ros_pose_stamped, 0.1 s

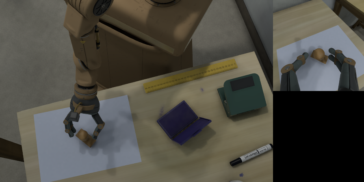R 47 -419 813, 23 -67 -71, -94 -33 0, 49, tips 0 -32 122, 10 31 123, -10 31 123. Camera 253 -466 1648, -16 26 -95, 87 50 -1
pose: {position: {x: 0.0473, y: -0.4194, z: 0.8125}, orientation: {x: 0.754, y: -0.534, z: 0.313, w: 0.221}}
gripper: {position: 0.0492}
thumb: {thumb_x: 0.0000, thumb_y: -0.0322, thumb_z: 0.1219}
index: {index_x: 0.0097, index_y: 0.0314, index_z: 0.1232}
middle: {middle_x: -0.0097, middle_y: 0.0313, middle_z: 0.1230}

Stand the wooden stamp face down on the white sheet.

pose: {position: {x: 0.0448, y: -0.4116, z: 0.8232}, orientation: {x: 0.754, y: -0.534, z: 0.313, w: 0.221}}
gripper: {position: 0.0494}
thumb: {thumb_x: 0.0000, thumb_y: -0.0323, thumb_z: 0.1218}
index: {index_x: 0.0097, index_y: 0.0320, index_z: 0.1232}
middle: {middle_x: -0.0097, middle_y: 0.0315, middle_z: 0.1229}
